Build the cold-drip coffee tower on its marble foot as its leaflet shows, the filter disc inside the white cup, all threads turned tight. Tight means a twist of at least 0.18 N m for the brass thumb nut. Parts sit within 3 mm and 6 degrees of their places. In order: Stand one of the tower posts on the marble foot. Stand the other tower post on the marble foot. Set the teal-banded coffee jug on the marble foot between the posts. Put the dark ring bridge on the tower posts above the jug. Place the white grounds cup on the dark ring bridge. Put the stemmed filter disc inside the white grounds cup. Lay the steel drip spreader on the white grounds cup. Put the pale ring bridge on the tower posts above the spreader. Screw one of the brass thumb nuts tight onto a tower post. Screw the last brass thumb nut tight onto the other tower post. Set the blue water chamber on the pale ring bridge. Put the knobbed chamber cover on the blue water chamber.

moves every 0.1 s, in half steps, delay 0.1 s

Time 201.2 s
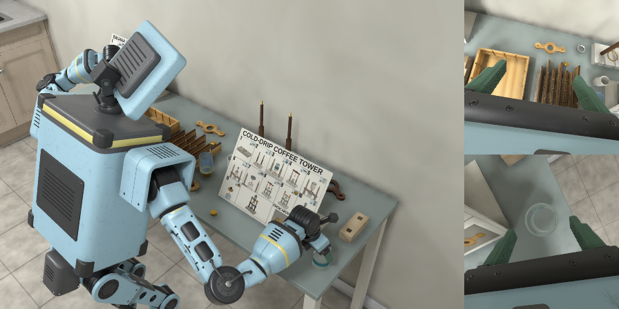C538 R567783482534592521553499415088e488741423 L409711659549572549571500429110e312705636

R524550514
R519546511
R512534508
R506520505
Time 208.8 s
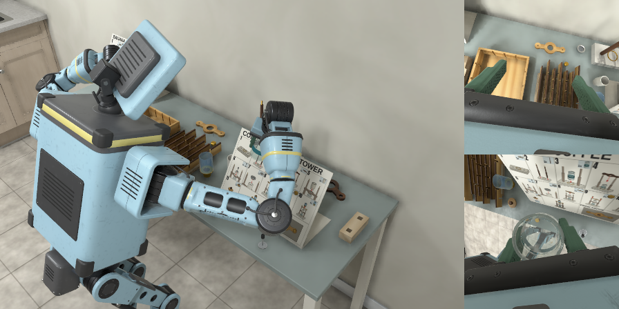C538 R519715538479590538589534470056e522711455 L409711659549572549571500429110e312705636

B505491509
B508486513
B510481517
B512477521
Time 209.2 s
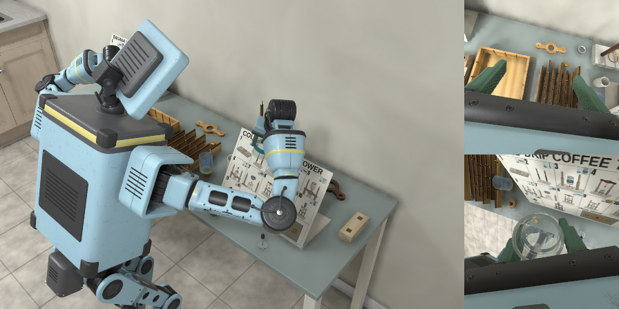C538 R523715540478590537590533473056e530711458 L409711658548572550573500431110e313705631

B514473525
B516470528
B518468531
B519467532
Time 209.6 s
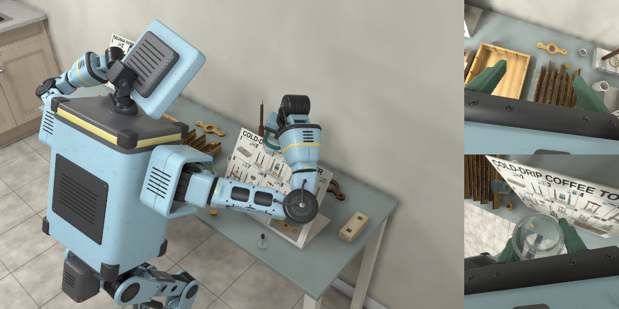C538 R533715547475590536592534480056e548711467 L410711656543572554578500437110e318705621

B519465534
B520464534
B520464534
B520464534
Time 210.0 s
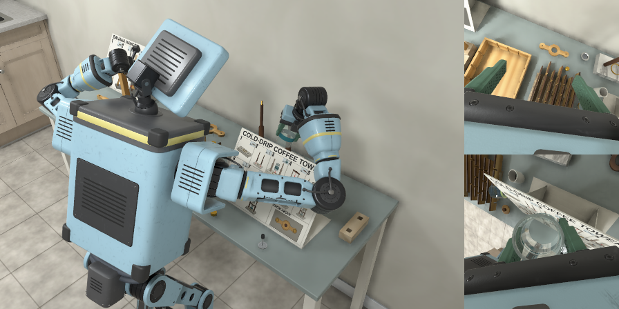C538 R546715558471590533594534490056e569711480 L412711654538572558584500446110e324705609

B519466533
B518468531
B516470529
B514473526
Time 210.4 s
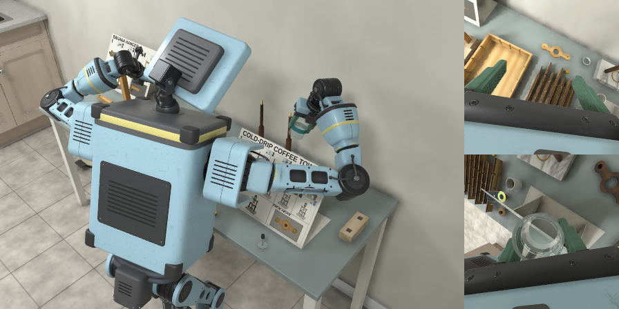C538 R557716570468590530594534499056e587711494 L415711652532572561589500454110e331705599

B513476522
B511480518
B508485514
B505490510
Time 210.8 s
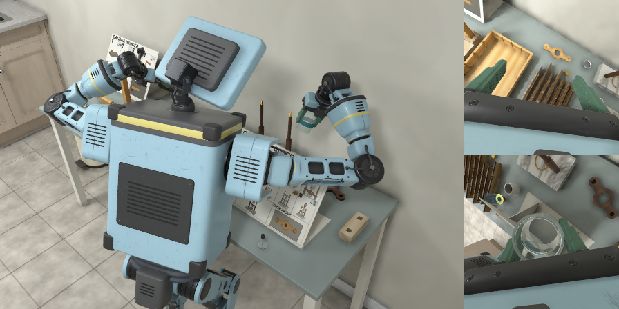C538 R564716578466590528594534505056e598711503 L417711651528572563592500460110e335705593

B503494506
hold
hold
hold
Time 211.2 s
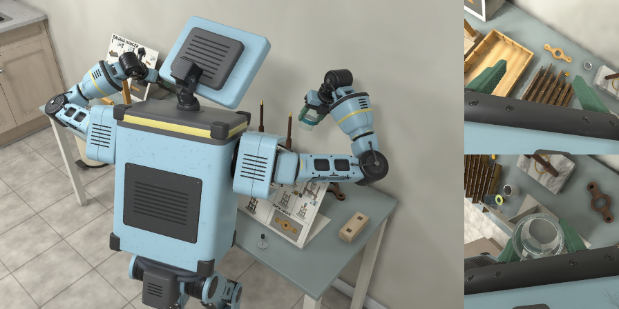C538 R565716580466590527594534507056e599711505 L417711650527572564592500461110e336705592

hold
hold
R490492504501508499500
R477484510502516496500
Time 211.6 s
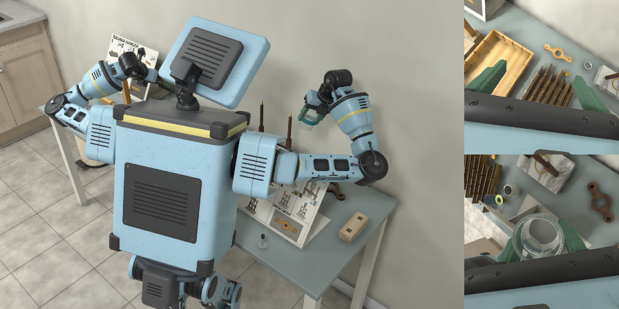C538 R565715580466590528594534506056e599711505 L417711650527572564592500461110e336705592

R464476516502524493500
R455472522503530492500e500474533
R452474524506532492500e496468538
R455476524505532490500e493468546
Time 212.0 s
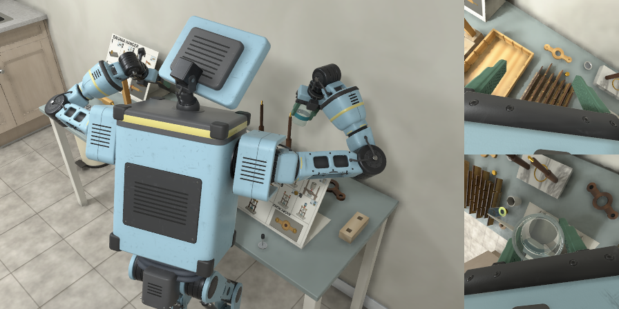C538 R556710584477591535595528488056e599706513 L417711650527572564592500461110e336705592

R453480526503532492500e490460549
R455486527502534490500e489450550
R454494530502534490500e484448552
R454500530502532490500e477446555
